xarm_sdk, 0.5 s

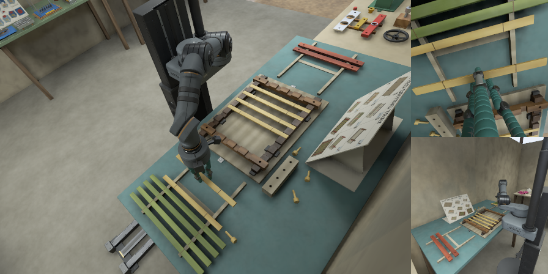R 478 -381 59, 1 -1 -100, -88 -48 -1, 30. Base. Camera 898 -584 869, -53 33 -78, 70 69 -18
arm.set_servo_cartesian([477.7, -381.4, 59.0, -179.6, -0.8, -61.5])
arm.set_gripper_position(197)
base.move(0.0, 0.0, 0.0)

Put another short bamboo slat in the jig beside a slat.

arm.set_servo_cartesian([465.3, -262.3, 60.7, -180.0, 0.1, -60.7])
arm.set_gripper_position(132)
base.move(0.0, -0.1, 0.0)
